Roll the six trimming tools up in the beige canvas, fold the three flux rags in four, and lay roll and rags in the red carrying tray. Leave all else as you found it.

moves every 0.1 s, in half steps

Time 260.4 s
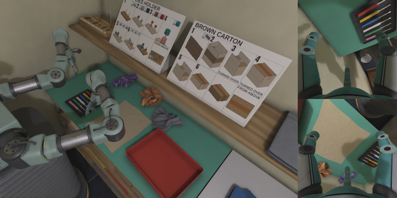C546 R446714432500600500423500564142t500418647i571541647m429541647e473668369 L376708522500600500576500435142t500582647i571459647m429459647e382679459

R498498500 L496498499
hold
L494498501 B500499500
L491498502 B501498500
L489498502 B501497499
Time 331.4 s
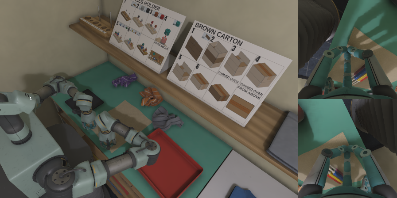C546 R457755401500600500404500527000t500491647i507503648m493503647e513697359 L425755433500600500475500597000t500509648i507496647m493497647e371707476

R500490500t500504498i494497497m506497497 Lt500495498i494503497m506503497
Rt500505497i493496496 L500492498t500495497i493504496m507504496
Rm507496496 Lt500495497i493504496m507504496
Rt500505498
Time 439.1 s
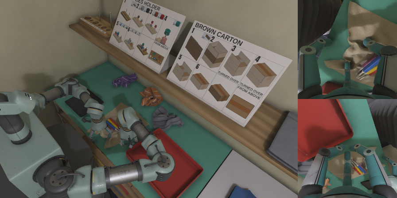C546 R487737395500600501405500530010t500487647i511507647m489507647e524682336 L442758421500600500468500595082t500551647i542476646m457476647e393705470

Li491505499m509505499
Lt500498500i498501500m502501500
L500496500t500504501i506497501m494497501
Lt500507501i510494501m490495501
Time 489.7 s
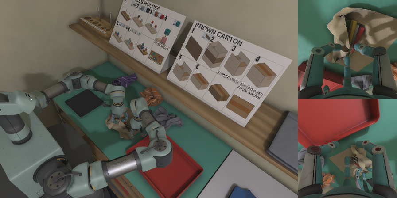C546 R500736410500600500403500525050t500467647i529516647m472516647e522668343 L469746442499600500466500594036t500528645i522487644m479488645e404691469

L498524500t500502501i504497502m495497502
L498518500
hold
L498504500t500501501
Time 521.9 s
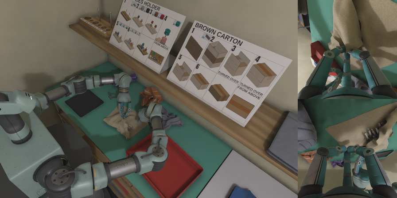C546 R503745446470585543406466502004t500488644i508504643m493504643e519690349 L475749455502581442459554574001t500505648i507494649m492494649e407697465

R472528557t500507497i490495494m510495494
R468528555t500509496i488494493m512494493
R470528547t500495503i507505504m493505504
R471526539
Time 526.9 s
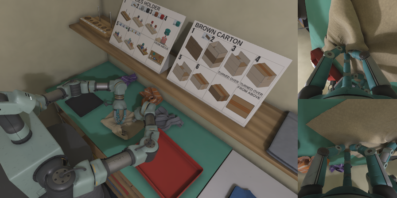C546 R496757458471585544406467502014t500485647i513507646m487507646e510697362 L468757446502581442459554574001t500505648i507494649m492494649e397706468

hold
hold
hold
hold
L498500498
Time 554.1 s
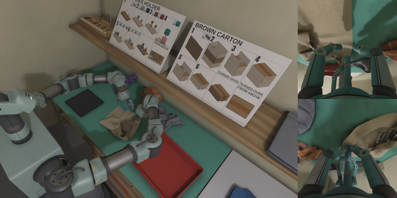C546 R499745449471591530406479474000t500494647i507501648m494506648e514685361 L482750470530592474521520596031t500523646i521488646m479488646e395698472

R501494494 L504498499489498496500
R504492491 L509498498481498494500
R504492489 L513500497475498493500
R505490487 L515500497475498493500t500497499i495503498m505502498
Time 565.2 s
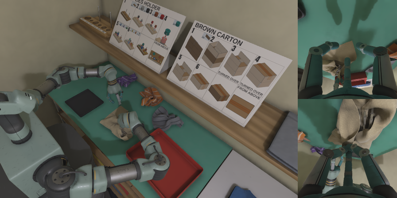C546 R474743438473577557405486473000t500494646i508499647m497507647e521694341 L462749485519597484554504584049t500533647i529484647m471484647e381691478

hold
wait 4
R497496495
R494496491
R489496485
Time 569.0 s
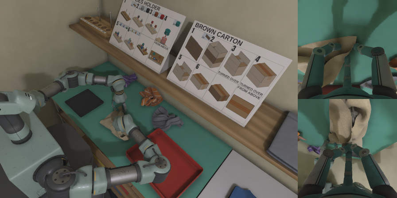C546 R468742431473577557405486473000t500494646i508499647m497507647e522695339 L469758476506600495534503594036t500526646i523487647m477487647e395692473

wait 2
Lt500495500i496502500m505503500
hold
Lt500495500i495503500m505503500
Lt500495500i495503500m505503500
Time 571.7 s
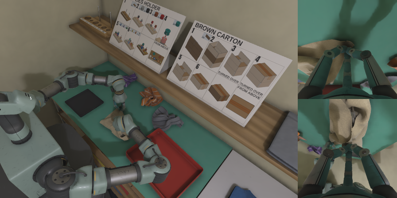C546 R468742431473577557405486473000t500494646i508499647m497507647e522695339 L469757476506600495534503594000t500503645i508497648m494497648e395692473

L495488495
L493484494
L491478492
L491476492
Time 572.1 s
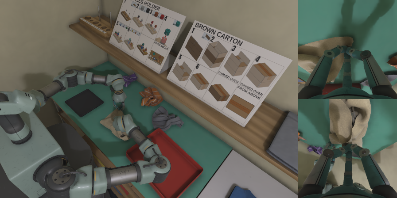C546 R468742431472577557405486473000t500494646i508499647m497507647e522695339 L468755475506600495534503594000t500503645i508497648m494497648e394691473

L491476492
L491478494
L491480494
L493484494
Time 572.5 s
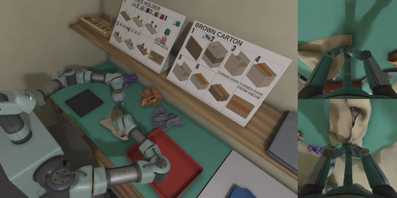C546 R468742431473577557405486473000t500494646i508499647m497507647e522695339 L467752474506600495534503594000t500503645i508497648m494497648e393690474

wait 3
L498496498
hold
hold
R505494497 L495492495
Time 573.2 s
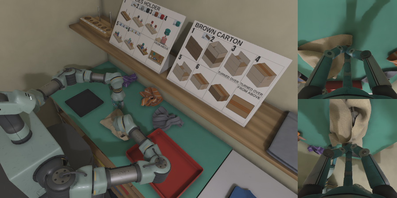C546 R468742431473577557405486473000t500494646i508499647m497507647e522695339 L466751474506600495534503594000t500503645i508497648m494497648e392689474

R515492497 L492486490
R527488497 L487476485
R533486497 L484468480
R536484495 L480464477
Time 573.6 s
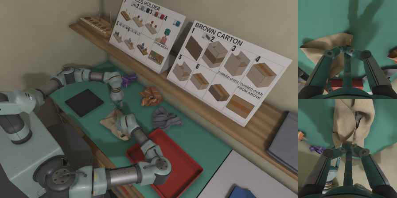C546 R472740431472577557405486473000t500494646i508499647m497507647e523694337 L464748472506600495534503594000t500503645i508497648m494497648e391687475

R538484494e508480481 L478464477
R536484493 L479466475
R535482491 L479466475
R531482490498500500500 L479464475498500498500
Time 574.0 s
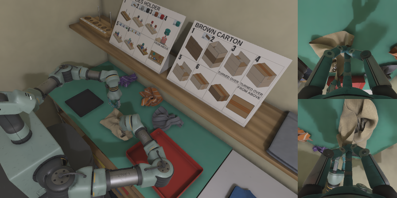C546 R479738430472577557405486473000t500494646i508499647m497507647e524691333 L461743468506600495534503594000t500503645i508497648m494497648e388685477

R529480488494500499500 L477464473499500496500e480500506
R527480487487500495500 L473464472496500491500e467504510
R525478487479498494500 L471466472495500487500
R525480487473498492500 L471468473493500482500
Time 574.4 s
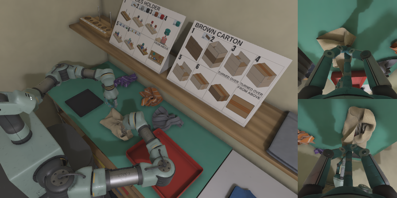C546 R483735428474582551405486473000t500494646i508499647m497507647e525686332 L457737464511599493534503594000t500503645i508497648m494497648e382684478

R521478488471498492500 L473468474494500480500
R519478490475498493500 L475470474494500480500
R514478491481500494500 L477472475495500485500
R510480490489500496500 L480476477
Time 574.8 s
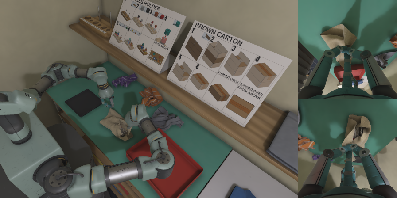C546 R486733426476589540404486474000t500494646i508499647m497507647e524679336 L454733460520597490535502594000t500503645i508497648m494497648e374686480

R506484491 L482478478
R504486491 L486482481
R502486490 L487482483
R500488492 L488486487
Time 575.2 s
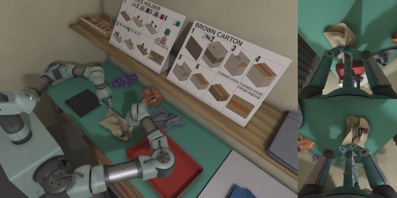C546 R487730425477590538404486475000t500494646i508499647m497507647e524676336 L452730457522597490535502594000t500503645i508497648m494497648e372685480

R497490493 L492488490
hold
hold
R498496498
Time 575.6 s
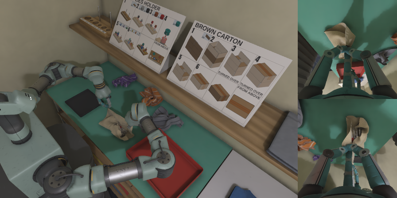C546 R487730425477590538404487475000t500494646i508499647m497507647e524676336 L451729456522597489535502594000t500503645i508497648m494497648e371685481

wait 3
R497494495 L497494495
R497492493 L495492495
R496488491 L493488492
R494484491 L492484490
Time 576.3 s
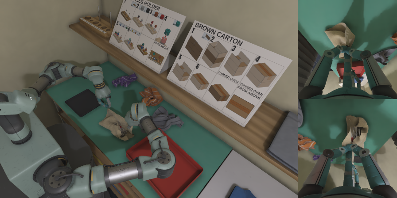C546 R487729424477590538404487475000t500494646i508499647m497507647e524675335 L450728456522597489535502594000t500503645i508497648m494497648e371684481

R492482488 L490482490
R490482488 L490480490
R492482488 L490482490
R492482488 L490480490
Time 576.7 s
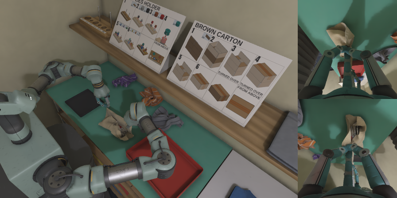C546 R486727422477590538404487475000t500494646i508499647m497507647e525674334 L449726455522597490535502594000t500503645i508497648m494497648e370683481

R492480488 L490482488
R492480488 L490480488
R492480488 L490482490
R492482488 L490482490
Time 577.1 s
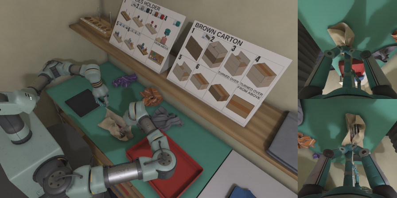C546 R485724421477590538404487475000t500494646i508499647m497507647e525672333 L448724453522597490535502594000t500503645i508497648m494497648e370682481

R492484488 L491484492
R494486491 L493486492
L495490495
hold
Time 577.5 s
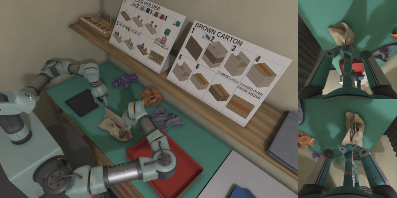C546 R484722419477590538404487475000t500494646i508499647m497507647e525671332 L447721452522597489535502594000t500503645i508497648m494497648e369681481

hold
hold
R497494495 L496494497
R497492495 L495492495
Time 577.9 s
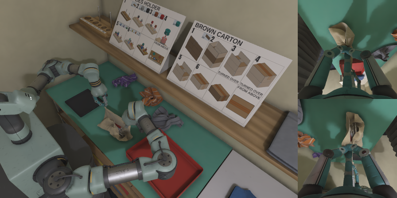C546 R484722419477590538404486475000t500494646i508499647m497507647e525671332 L447721452522597489535502594000t500503645i508497648m494497648e369681481

R493488492 L493488492
R494484491 L492486490
R492482490 L492482490
R492482488 L492482490
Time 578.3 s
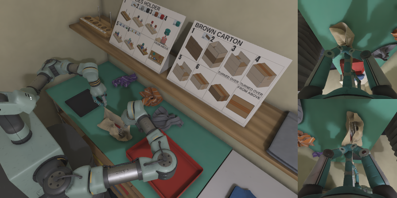C546 R483720418477590538404487475000t500494646i508499647m497507647e525670332 L446719451522597490535502594000t500503645i508497648m494497648e369680481

R492482488 L492482490
R492482488 L490484490
R492482490 L490482490
R492482490 L490482490
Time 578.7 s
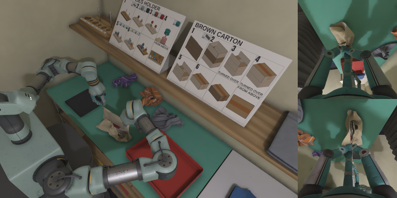C546 R482717417477590538404487475000t500494646i508499647m497507647e525669331 L444717449522597489535502594000t500503645i508497648m494497648e369678481

R492482490 L492482490
R492482488 L492482490
R492482488 L492482490
R492482490 L490482490
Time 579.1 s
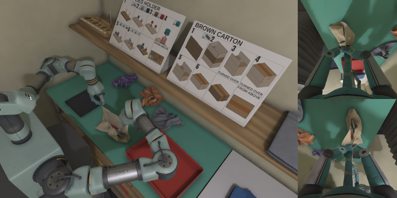C546 R481715415477590538404487475000t500494646i508499647m497507647e525667330 L443714448522597490535502594000t500503645i508497648m494497648e369677481

R494484491 L491484492
R493486492 L493488492
L495492495
hold
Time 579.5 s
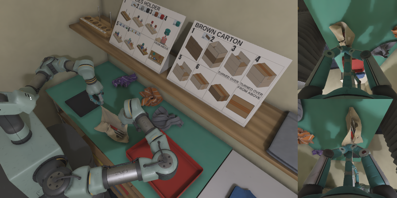C546 R480713414477590538404487475000t500494646i508499647m497507647e525666330 L442713447522597489535502594000t500503645i508497648m494497648e368676481

hold
hold
R495500493 L493498492
R488502487 L486500487
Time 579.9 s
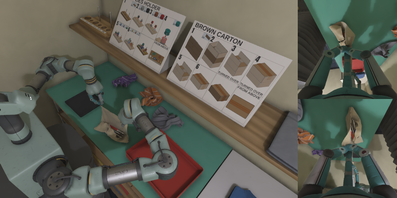C546 R480713414477590538404486475000t500494646i508499647m497507647e525666330 L442713447522597489535502594000t500503645i508497648m494497648e368676481

R482506478 L478506477
R477508473 L474510470
R474512470 L470512465
R472514468 L469514463
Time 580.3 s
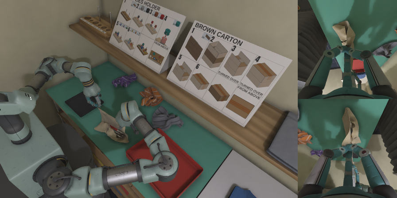C546 R477714411477590538404487475000t500494646i508499647m497507647e525667328 L438714443522597490535502594000t500503645i508497648m494497648e367677481

R474518470 L470516465
R474520470498500500500e504506491 L470518467
R473522472496500501500 L472520468498500500500
R473524472491502502500 L472524470
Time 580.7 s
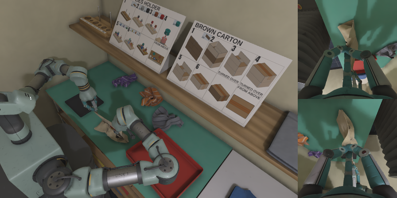C546 R473717407477590537404486475000t500494646i508499647m497507647e526668327 L434717438522597490535502594000t500503645i508497648m494497648e365680481

R475526472487504505500 L474528470494500499500
R475528472480506508500 L474530470494502501500
R477532475475508511500 L475532472492502500500
R476534477473508511500 L475534472490502500500
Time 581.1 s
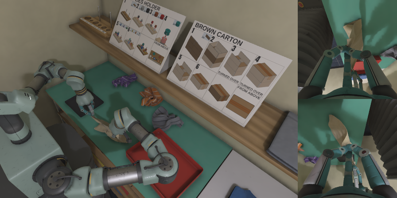C546 R469723402475592529404480479000t500494646i508499647m497507647e526670328 L430723433522597486535505594000t500503645i508497648m494497648e363684481

R478536477475508511500 L477536475
R480536477478508508500 L479536475492500500500
R482536478484506507500 L480536477
R482536480489504504500 L482536480496500499500
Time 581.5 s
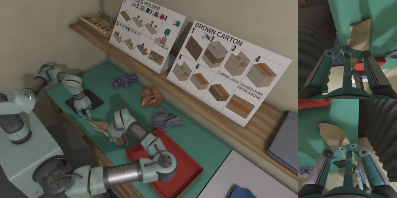C546 R465729398471594519405473486000t500494646i508499647m497507647e525673332 L426729429522596482535510593000t500503645i508497648m494497648e360690481

R484536480 L484536480
R483538482 L484536480
R485538483 L484536480
R485538483 L485538483
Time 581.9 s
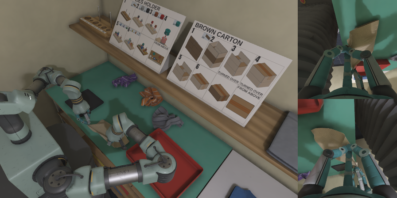C546 R463735396470594517405472488000t500494646i508499647m497507647e525678332 L424735426523596481535510593000t500503645i508497648m494497648e358694480

R487538483 L487538485
R489536485 L489538485
R490536488 L490536488
R492534490 L492534488
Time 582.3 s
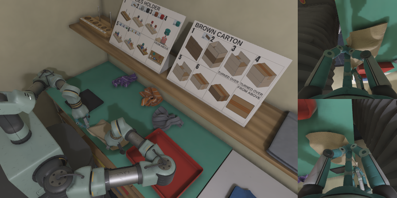C546 R461741394470594517405472488000t500494646i508499647m497507647e525682331 L422741424523596481535510593000t500503645i508497648m494497648e356699479

R493534492 L494532491
R495532493e498516502 L493532492
R495530495 L493530492
R495528495 L495528495
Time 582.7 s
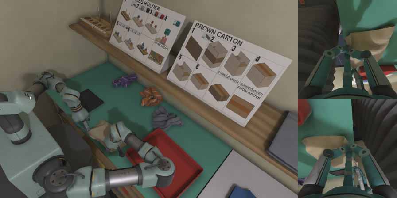C546 R460747393470594517405472488000t500494646i508499647m497507647e525685331 L421747423523596481535510593000t500503645i508497648m494497648e355702478

R497528495 L495526495
R499526496 L497526495
R499522496 L496522497
R498516498 L498516498
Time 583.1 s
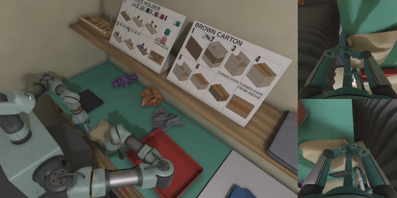C546 R460752392470594517405472488000t500494646i508499647m497507647e525688331 L421751423523596481535510593000t500503645i508497648m494497648e354705477

R498508498
L498502498
hold
hold
